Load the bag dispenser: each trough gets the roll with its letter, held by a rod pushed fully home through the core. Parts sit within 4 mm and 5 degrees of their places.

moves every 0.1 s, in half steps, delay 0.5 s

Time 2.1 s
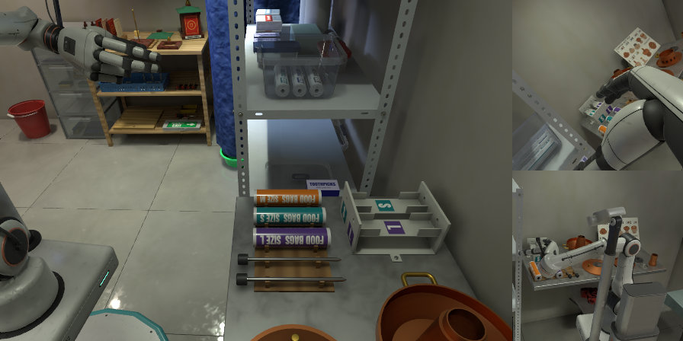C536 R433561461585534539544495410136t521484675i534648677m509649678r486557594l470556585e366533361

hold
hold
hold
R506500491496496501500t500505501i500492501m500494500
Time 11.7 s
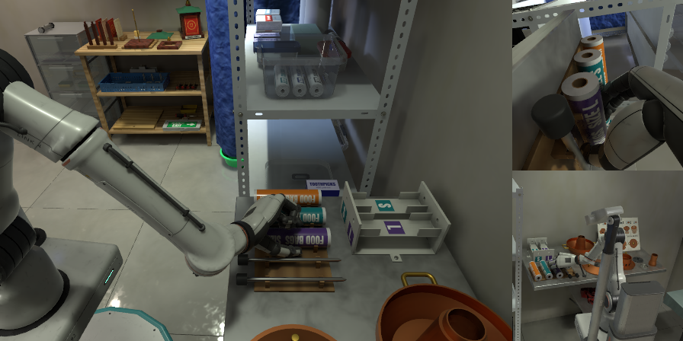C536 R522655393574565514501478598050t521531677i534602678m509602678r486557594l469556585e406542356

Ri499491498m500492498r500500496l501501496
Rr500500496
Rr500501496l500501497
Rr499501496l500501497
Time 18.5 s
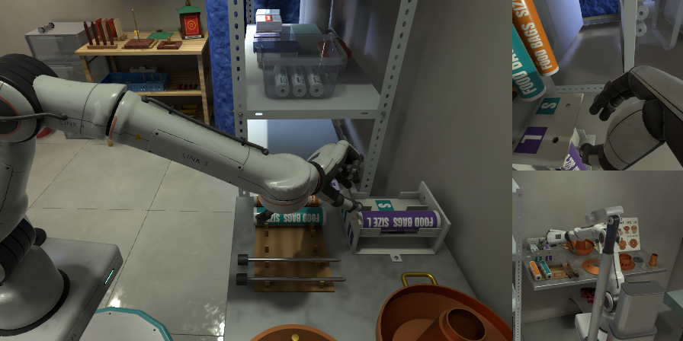C536 R553625400575565511502481598053t521529676i534603678m509604677r486557593l470555584e415546359

R448546510506500501500
R466530506
R481516503
hold
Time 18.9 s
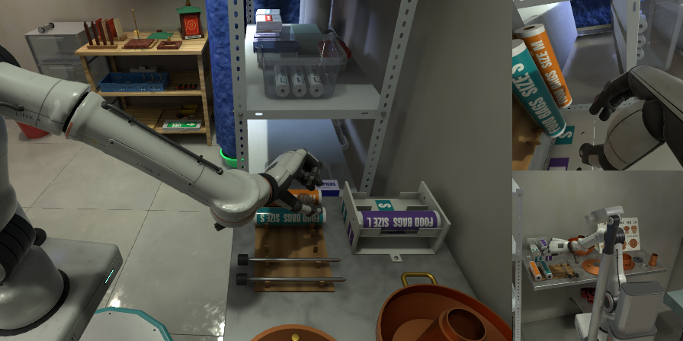C536 R532633405575564516502473596053t522529676i534603678m509604677r486557593l470555584e402540360

hold
hold
R499514504
R500532510
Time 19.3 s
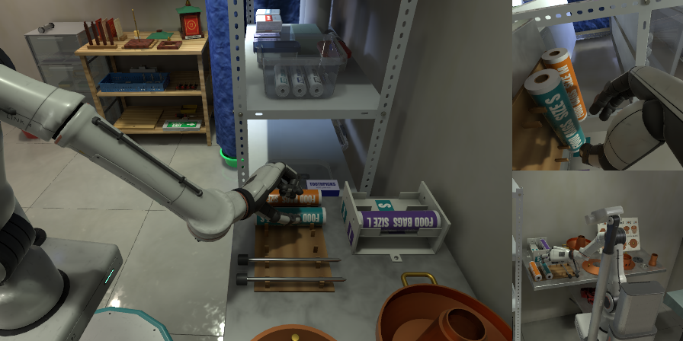C536 R523641407575563518502470595053t522529676i534603678m509604677r486557593l470555584e400539360

R499542512
R499542512
R499538512
R498530510
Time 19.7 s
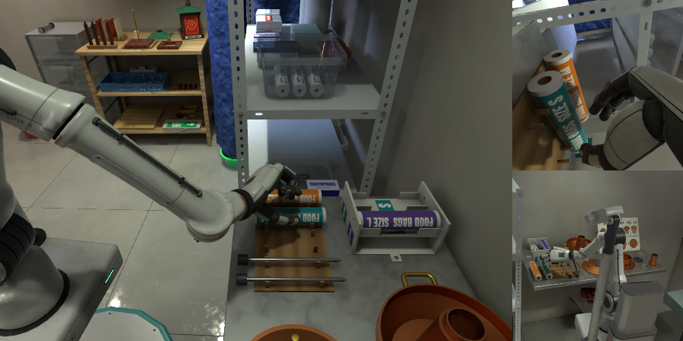C536 R523642407575564518502470595053t521529676i534603678m509604677r486557593l470555584e400539360

R497516505
R498504501
hold
Rt500502500i500498500m500498500
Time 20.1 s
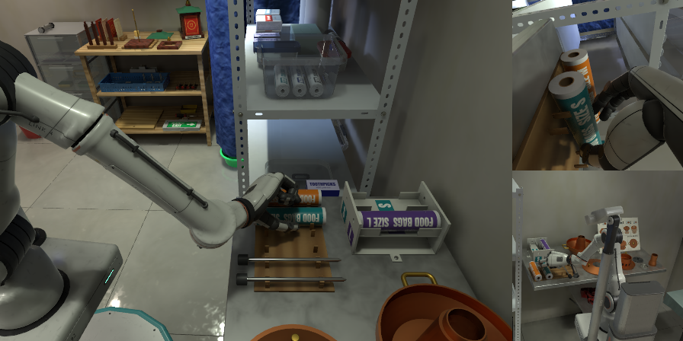C536 R523651410575564518502470595053t522529676i534603678m509604677r486557593l470555584e406541361

Rt501508500i500492500m500492500
Rt501511500i500489500m500489500
Rt500502500i500499500m499500500
Rt501507498i499500499m500500499r500501497l501501498
Rt501515496i499496498m500497497r500500496l501501496
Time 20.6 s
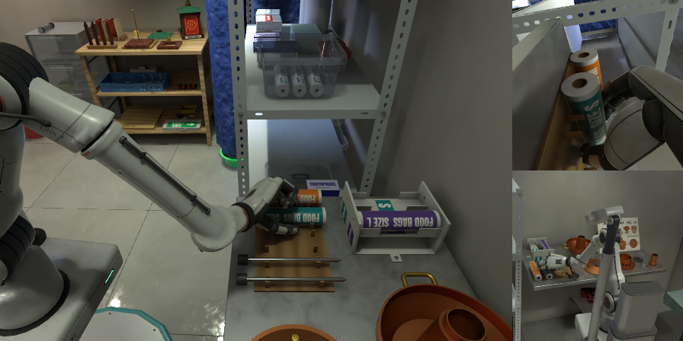C536 R523655411575564518502470595053t521529676i534603678m509604677r486557593l470555584e409543362

Rt502517496i499493498m500493497r500500496
Rt501515497r500500496l501501496
Rt501517496i499490498m500491498r500500496l501501497
Rr500501496l500501497
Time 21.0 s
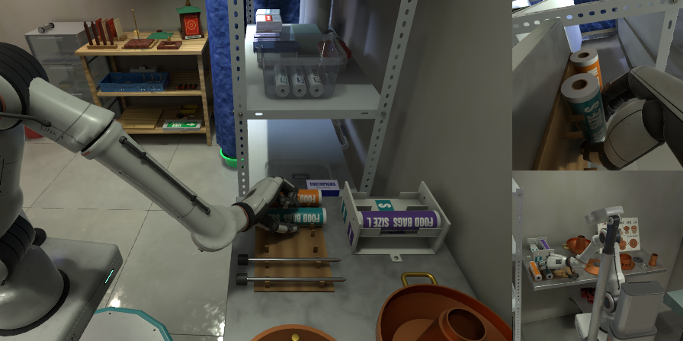C536 R523655412575564518502470595044t521533677i534598678m508599678r486557593l470555584e409543362

Rr500501496l500501497
R498494500
R498480500r499501496l500501497
R498460500
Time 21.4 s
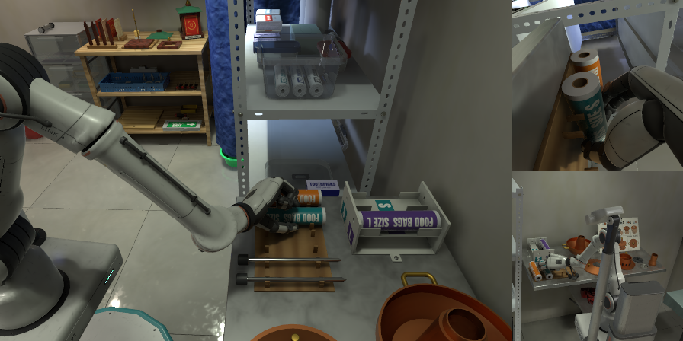C536 R523655412575564518502470595041t522536676i534599677m509599677r486557588l470557579e409543362

R499440498
R497424497r500502498l500501498
R499408498
R502402500
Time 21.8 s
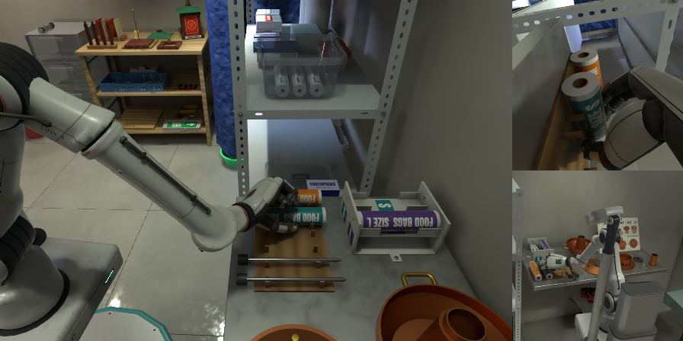C536 R523654412575564518502470595041t522536676i534598678m509599677r486558584l470558575e409543362

R520406501498498500500
R545418501492498500500
R574450502487500501500
R591480506485500501500
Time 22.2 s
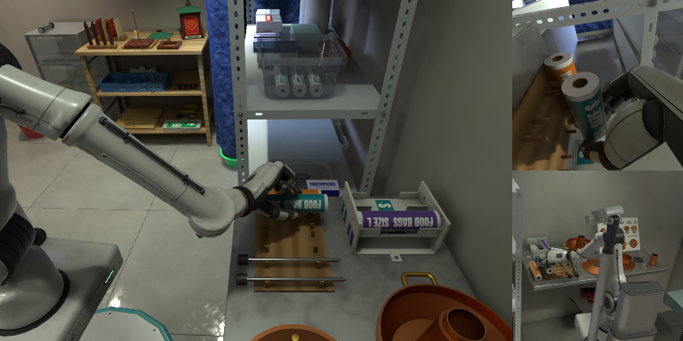C536 R523641411575564518502470595041t522536676i534598678m509599677r486560580l469559573e401539362

R599498506484500498500
R600502504484500498500
R600502504484500498500
R598502506484500498500
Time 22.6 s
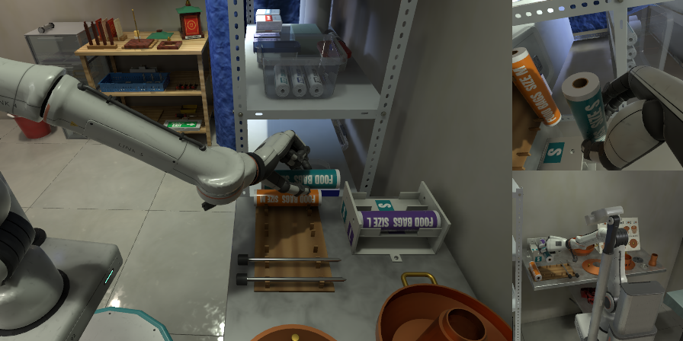C536 R530622412575565516501474597041t522536676i534598678m509599677r486560580l469560572e393537361

R599502506482500498500
R596504505484500498500
R588504503486500497500
R580502503486500497500
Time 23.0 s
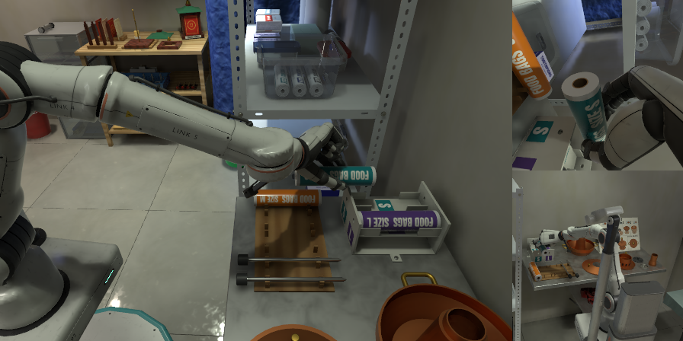C536 R552622413574567508502487599041t522536676i534598678m509599677r486560580l469560572e409543364

R559500504490500498500
R538500503495500497500
R518500500
R504498499499500498500
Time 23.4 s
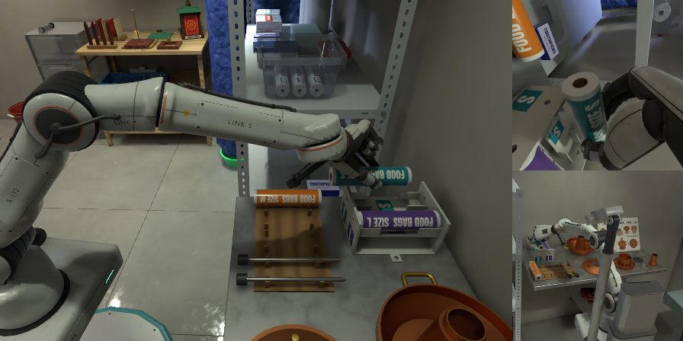C536 R574623413573568499502500600041t522536676i534598678m509599677r486560580l469560572e427555367

hold
hold
R497512497
R495530497
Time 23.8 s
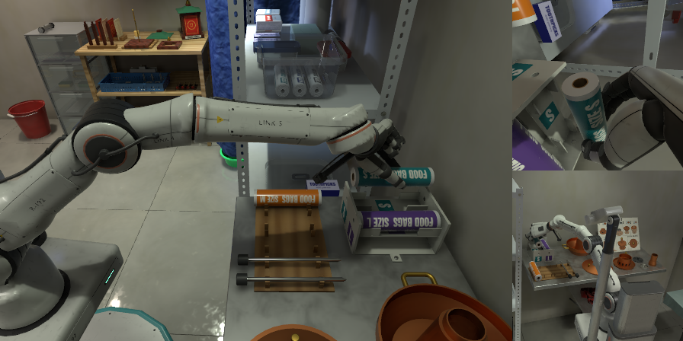C536 R586624414574567494502507600041t522536676i534598678m509599677r486560580l469560572e439568370

R495546497
R497548497
R499546498
R498542500
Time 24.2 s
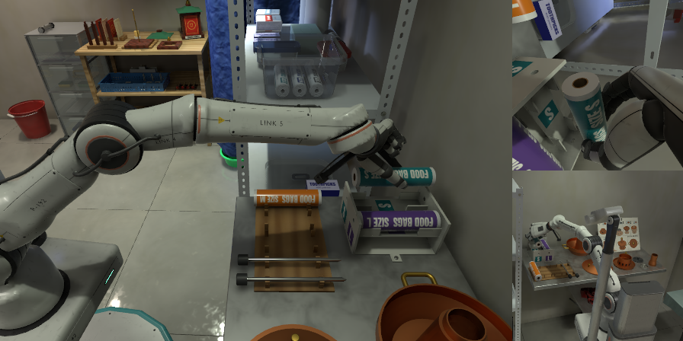C536 R586624414574567493502508600041t522536676i534598678m509599677r486560580l469560572e439569370

R496534499
R496526499t500513498i499493499m500493499
R497512497t500504499i500498499m500498499
Rt500499500i500501500m500501500
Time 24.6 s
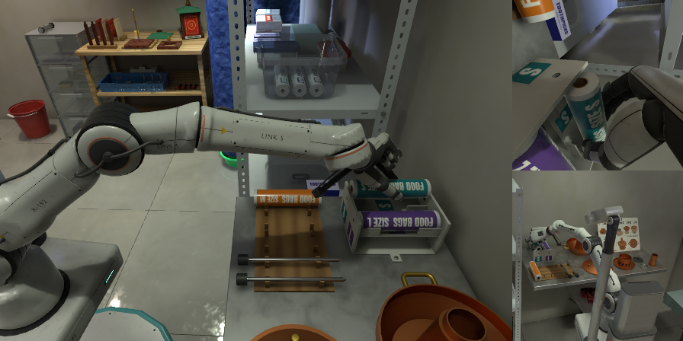C536 R586635414574567493502508600041t522536676i534598678m509599677r486560580l469560572e440569370

hold
Rt501499500i500502500m500502500
Rt500498500i500502500m500502500
Rt500497500i500503500m500503500
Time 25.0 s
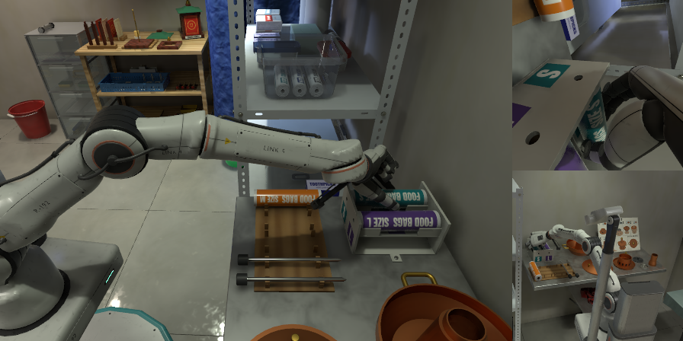C536 R586642414574567493502508600041t521536676i534598678m509599678r486560580l469560572e441571370

Rt500498500i500502500
Rt500497500m500501500r500500504l501498505
Ri500501500r500498505l500498504
Rr500500507l501497508
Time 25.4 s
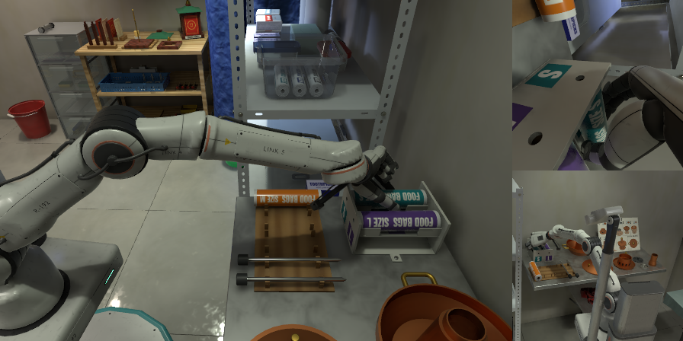C536 R586642414574567493502508600045t521534676i534600678m509601677r486560580l469560572e441571370

Rr500499506l500499505
Rr500500505l500500504
Rt500499500l500500502
Rr499500503l501500502
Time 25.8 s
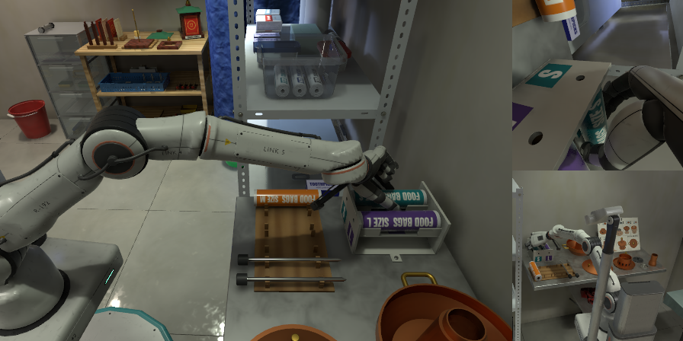C536 R586642414574567493502508600051t521531676i534603678m509604678r486560582l469558575e441571370

R498494500l501500502
R498478500r500499502l501500502
R498460501r500499502l500499502
R498440501
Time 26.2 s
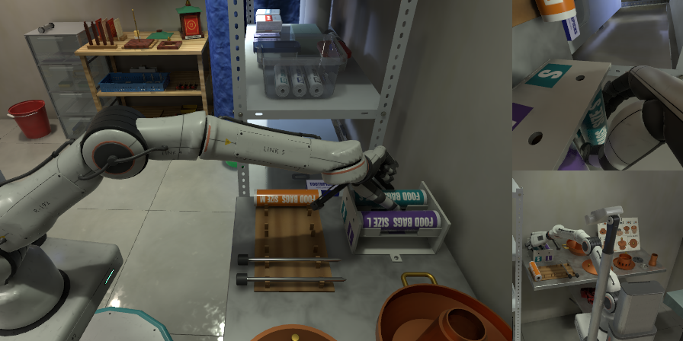C536 R586642414574567493502508600052t521530676i534603678m509604678r486559590l469557581e441571370

R494434499t500501500i499498500m500498500r500499501
R468438486502500507500t500507500i499493500m500492500l501500500
R441450471502502515500t500511500i500489500m500489500
R422468458503502519500t500510500i500489500m500489500
R412488456502500523500t500509500i500496500m500495500
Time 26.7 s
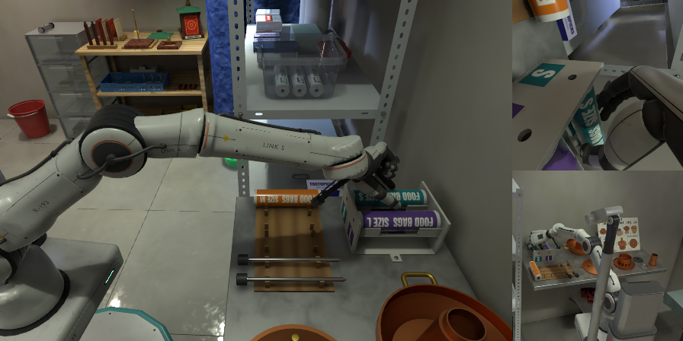C536 R586638414574567494502508600053t521529676i534603678m509604678r486558593l470556584e440570370

R406498454502500525500t500501500i500496500m500495500
R408498455502500525500t500501500i500497500
R408500455502500525500t500502500
R407502452502502525500
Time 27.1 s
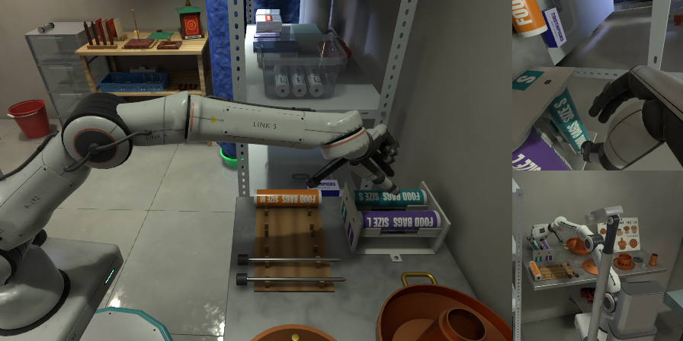C536 R579626411571570494502507600039t521536676i533596678m509596678r486557594l470556584e435563368

R406508454504502526500t501500500
R408516455504500526500t501505499i500497499m499497499r500500498l500500498
R412526456502500525500t500499500i500501500m499500500r501500500l501500500
R412534456502500525500t500505499i500498499m500498499r500500498l500500499
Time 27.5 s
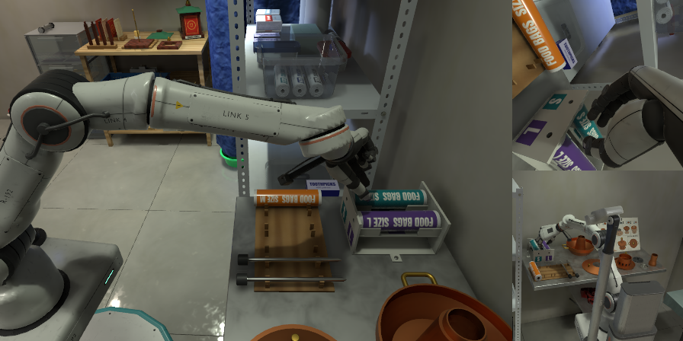C536 R560625402559581495501505600026t521542676i534589678m509589678r486557594l470556584e424552364

R414540458502502525500t500509498i499496499m500496499r500500496l501501496
R419544459502502523500t501511497i499494499m500495498l501501496
R425542461501500521500r500500496l501501496
R432536467502500519500t499491503i501505502m500505502r500500503l500499504
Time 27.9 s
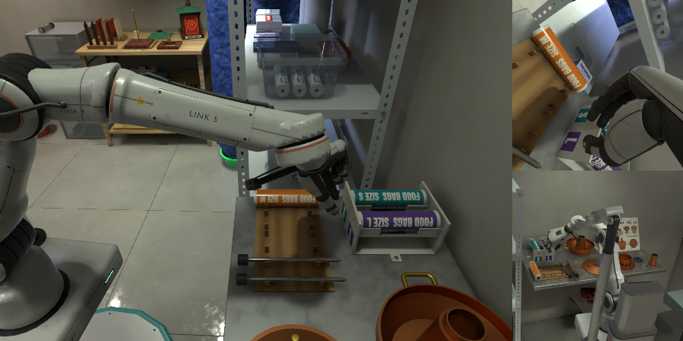C536 R539627392544590497501502600022t522544676i534588678m509587677r486557593l470556584e414546360

R447530474502500517500r500500503l500498504
R463520483501500513500t499491503
R480510491r500500503l500500502
hold
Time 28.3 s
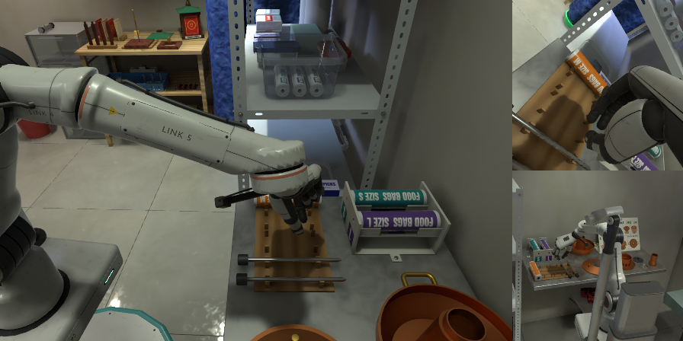C536 R520636383529596499502501600009t522553674i533583676m509583676r486557589l470556580e408542357

hold
hold
R509512498
R520528495
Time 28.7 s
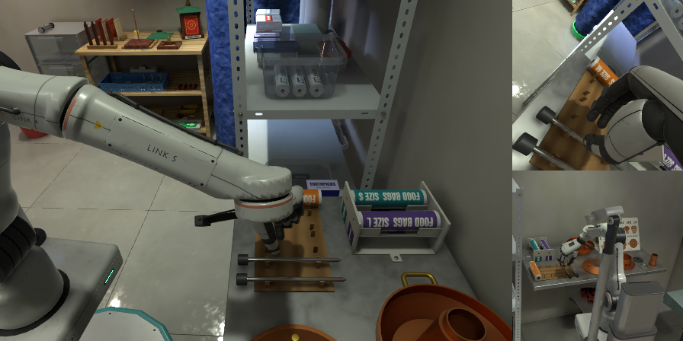C536 R509642378518598500502500600021t521545677i534588678m509588678r486557592l470555583e405541355

R520538495
R515538498
R507534498
R500528498
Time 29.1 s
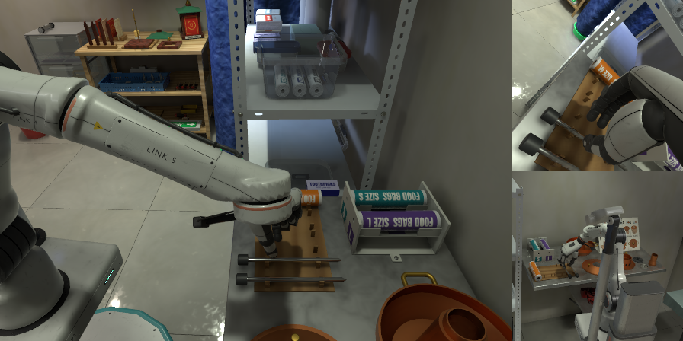C536 R508643377517598500502500600022t521545677i534588678m509588678r486557594l470555585e405541355

R498516500
hold
hold
Rt500504500i500496500m500497500
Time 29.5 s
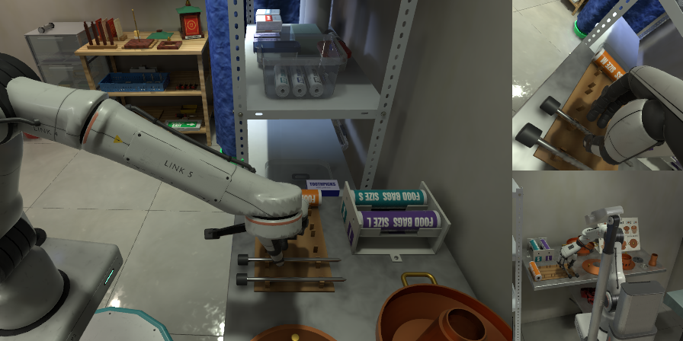C536 R512650377517599500502500600022t521545677i534588678m509588678r486557594l470555585e412545354

Rt500506500i500494500m500495500
Rt500506500i500494500m500495500
Rt500505500i500494500m500495500
Rt500505500i500494500m500495500
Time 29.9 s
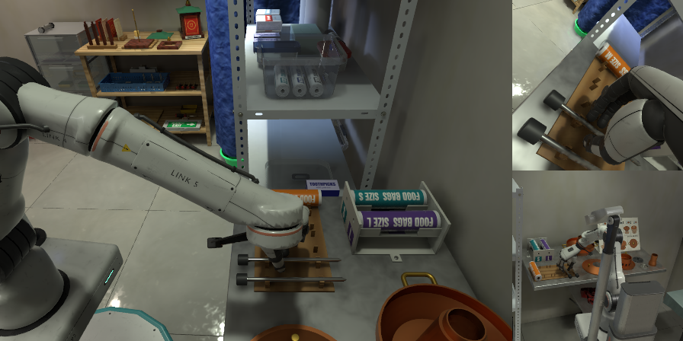C536 R513655377517598500502500600022t521545677i534588678m509588678r486557594l470555585e414546354

Rt500505500i500493500m500495500
Rt500502499i500497499m500499499
Rt500506498i499497498m500499499r500500498l501500499
Rt501510496i498495497m500497497r500500496l501500496
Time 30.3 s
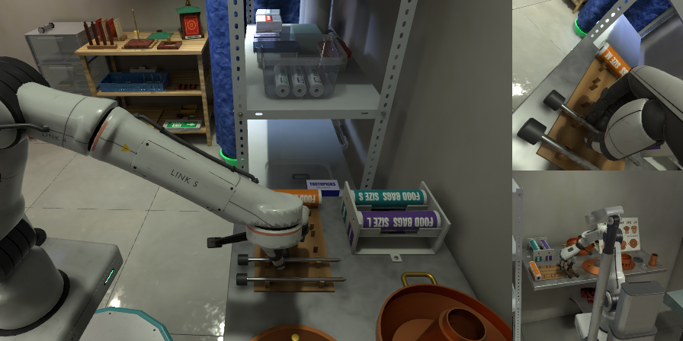C536 R512655377517598500502500600011t522550677i534582678m509583678r486557594l470555585e414545354

Rt501511496m500496498r500500496
Rr500500496l501501496
Rt501510497i499494498r500500496l501501496
Rr500500496
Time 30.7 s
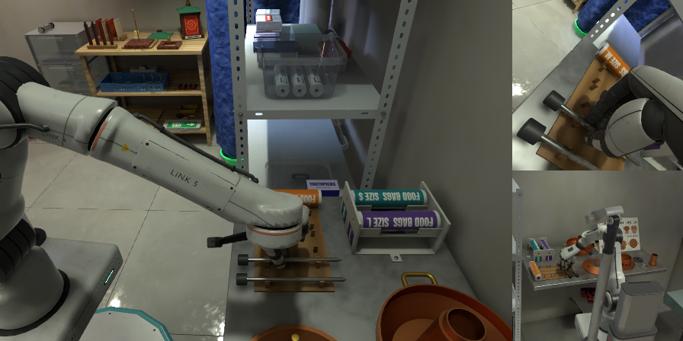C536 R513655377517598500502500600007t522551677i535579679m509580678r486557594l470555585e413545354

Rr499501496l500501497
Rr499501496l500501497
R498494500
R498482500r500501496l500501497
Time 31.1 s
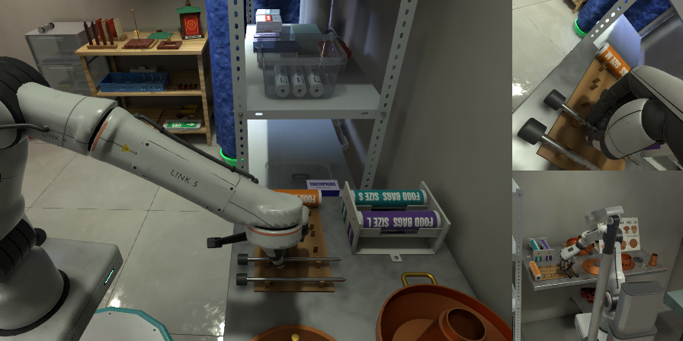C536 R512655377517598500502500600005t522553676i534579678m509580677r486557589l470556580e413545354

R498468500
R498454500
R497446503r500502499l500501498
R500450525
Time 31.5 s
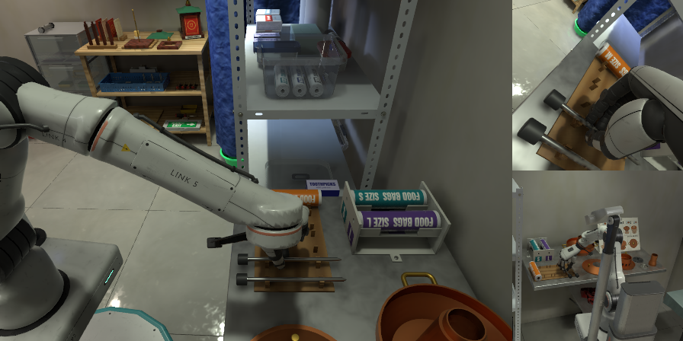C536 R512655377517598500502500600005t522553676i534579678m509580677r486557584l470557576e413545354

R504462552
R504480577r499502499
R504494592
R505500596
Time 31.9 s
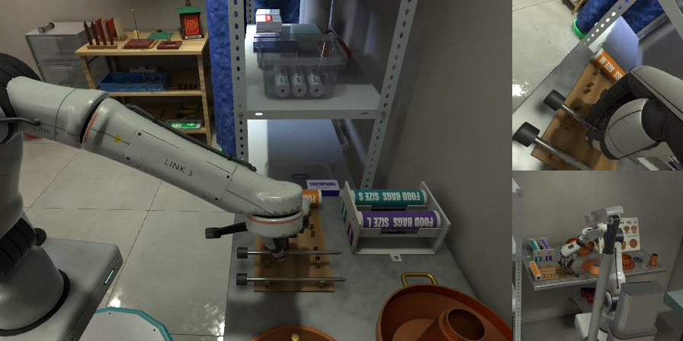C536 R512647377518598500502500600005t522553676i534579678m509580677r486558581l469558573e411544355

R504500592
R503500579
R502498566
R502498550
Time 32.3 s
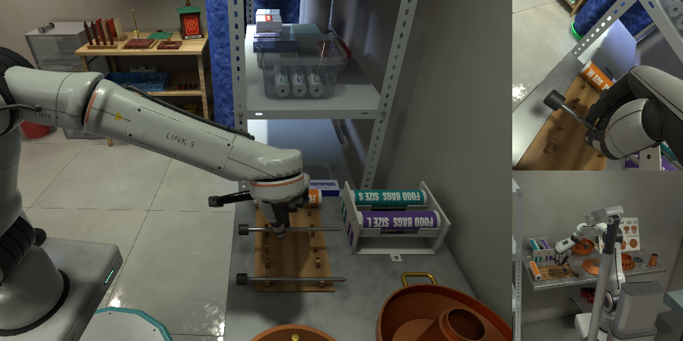C536 R513641390517599499502500600005t522553676i534579678m509580677r486560580l469559572e409543358

R500498533
R498498516
hold
R499498498
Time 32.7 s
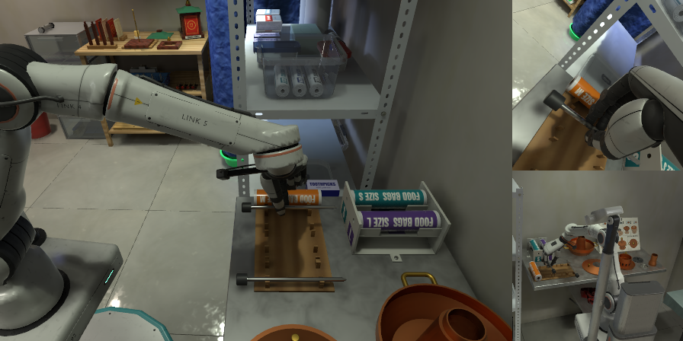C536 R515641407517599499502501600005t522553676i534579678m509580677r486561579l469559572e411544364

hold
hold
hold
R511498499
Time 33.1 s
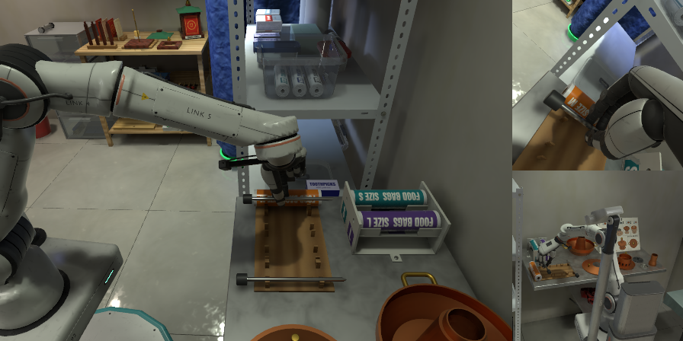C536 R515642416517599499502500600005t522553676i534579678m509580677r486561579l469559572e412545367

R525500498500502498500
R534502496
R534500496
R532498497
R527496498
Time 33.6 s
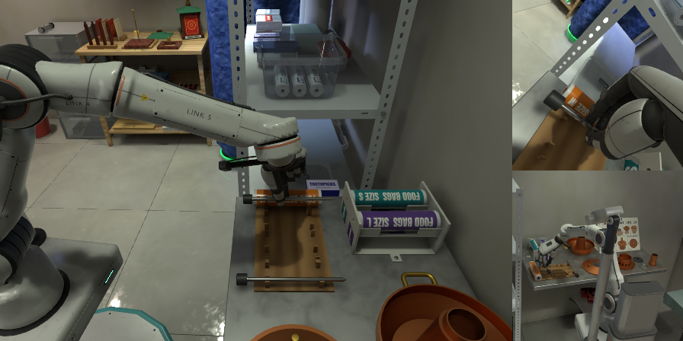C536 R515642416517598500502500600005t522553676i534579678m509580677r486561579l469559572e412545366

R517496498
hold
hold
hold
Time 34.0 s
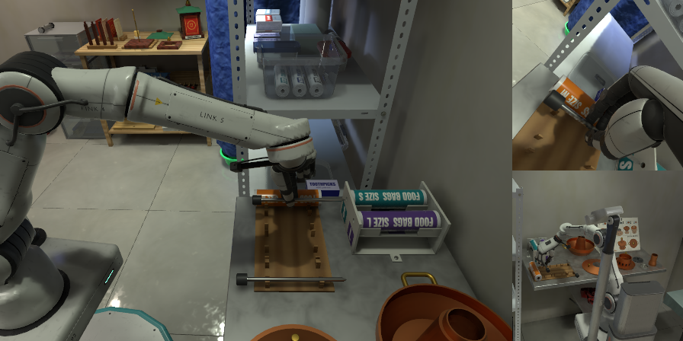C536 R522642415518598500503500600005t522553676i534579678m509580678r486561579l469559572e417548367

R515498498
R533498498
R552498496500500502500
R565496497
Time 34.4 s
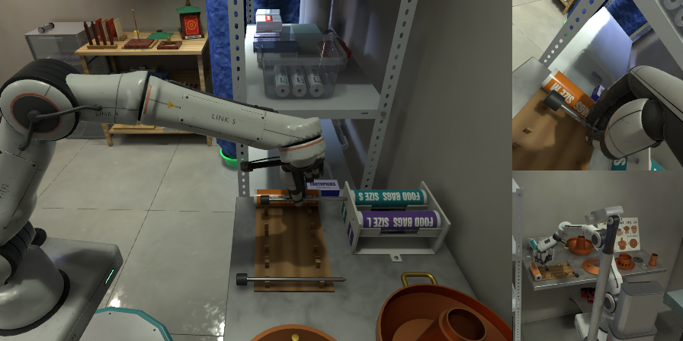C536 R527642415518598500503500600005t522553676i534579678m509580677r486561579l469559572e421550367

R573498495
R571498497
R556498497
R537498499t502507498i499495499m500497499
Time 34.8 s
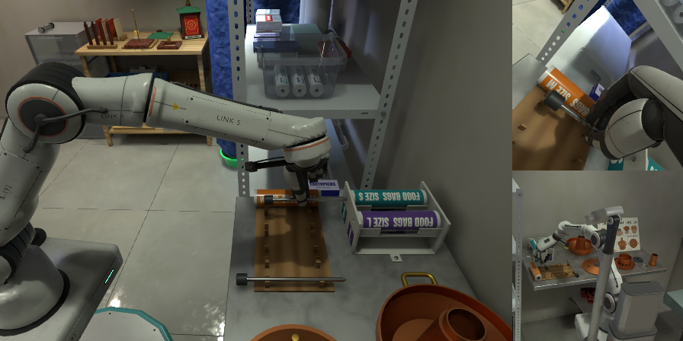C536 R530642415518598500503500600005t522553676i534579678m509580677r486561579l469559572e424553367

R519496498t500502500i500498500m500499500
Rt500499500i500501500m500501500
Rt500499500m500501500
Rt500499500i500502500m500502500
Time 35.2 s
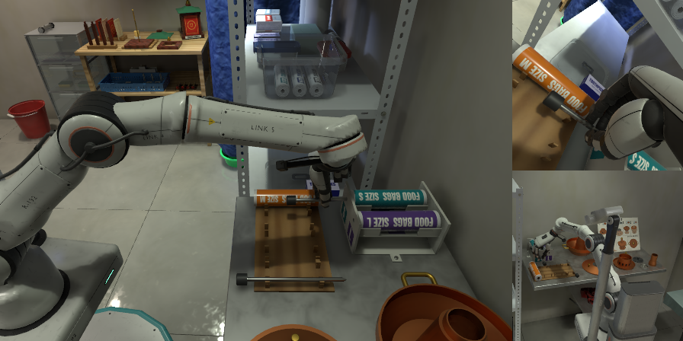C536 R546642415517599499503500600005t522553676i534579678m509580677r486561579l469559572e437566368

R498498500t500498500i500503500m500503500
Rt500494500i500507500m500506500r500499502l500499502
Ri499507499
Rr500497508l500499506
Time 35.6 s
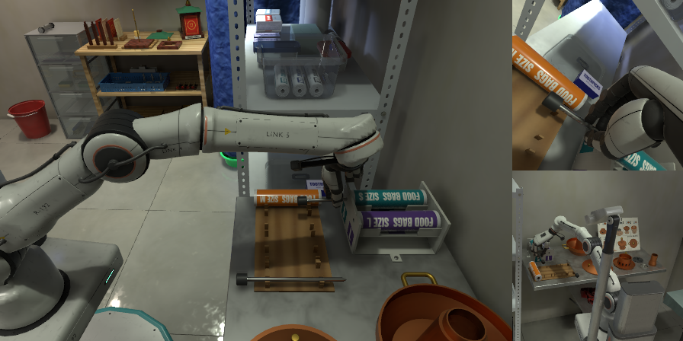C536 R551642415517599499503500600007t522552677i535579679m509581678r486561579l469559572e442572369

Rr500498506l502496506
R497494497m500501500l502498508
R490480498499500496500r500500503
R484466498500500490500r500500503l500501504
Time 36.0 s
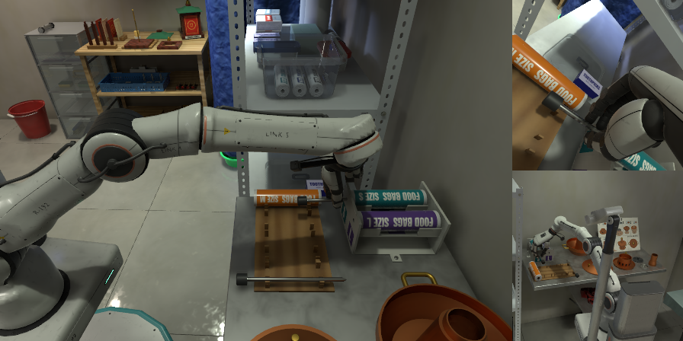C536 R551642415517598499503500600014t522549677i534583679m509585678r486561580l469559572e442572369

R467458498500500482500r500500503l500500503
R454462495500500475500r500500503
R442476492498498473500r500500503
R436492490498498473500
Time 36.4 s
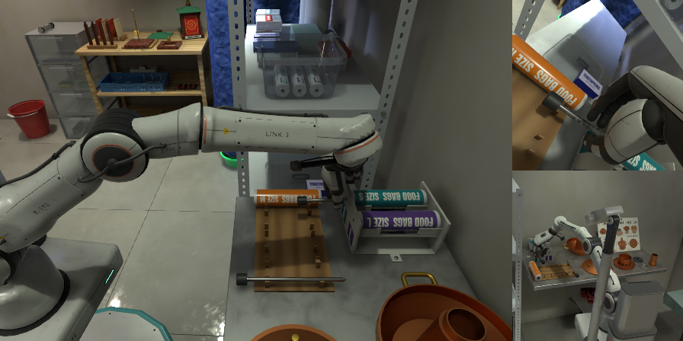C536 R551642415517598499503500600021t522545677i533588678m509588678r486558587l470555580e442571369

R429500489499500471500r500499502
R423500487499500469500
R423502487499498469500
R425506488497498470500
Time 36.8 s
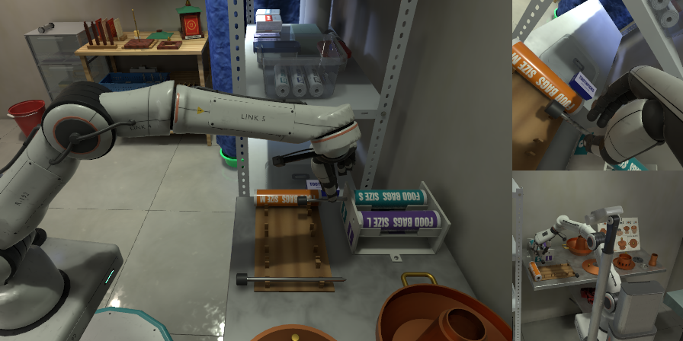C536 R546634414530595499503500600022t522545677i533588678m509588678r486558591l469556584e429557368

R439516489498498475500
R463528493499498479500
R493534494498498485500
R519524497498500491500
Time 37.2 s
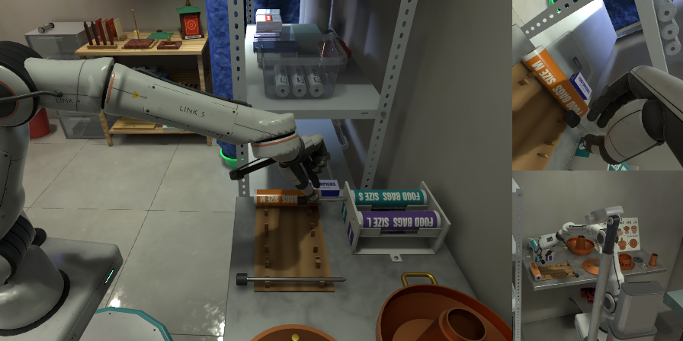C536 R533633412551586499503499600022t522545677i533588678m509588678r486557594l469556585e406542365

R538508497
R550500498
R560498498
R569498496
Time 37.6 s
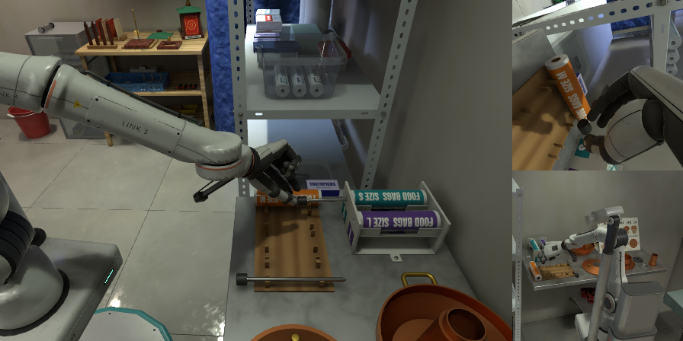C536 R521635410568573499502499600022t522545677i533588678m509588678r486557594l470556585e391536363

R567496496
R552498496
R540498497
R532498497
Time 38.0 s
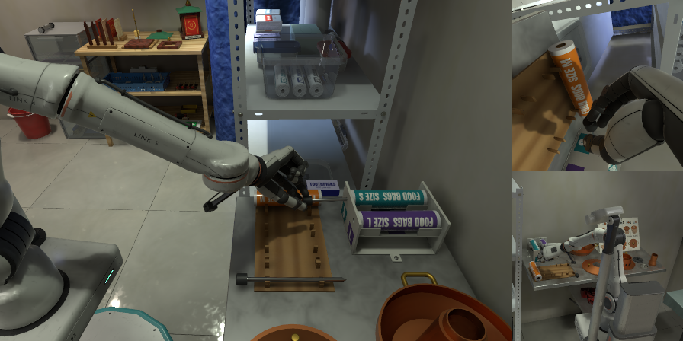C536 R529639410571571498502500600022t522545677i533588678m509588678r486557594l470556585e398538364

R529498499m500501501
R527498498i500499501
R523498499
Rm500502501
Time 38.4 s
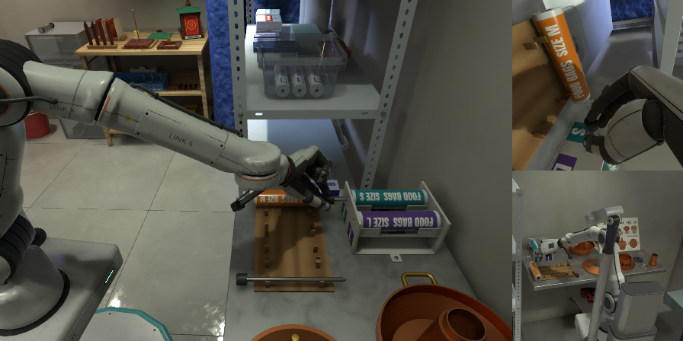C536 R543639410570571498502500600022t522545677i533588678m509588677r486557594l470556585e409543365

hold
Ri500502500m500504502
hold
R503494497
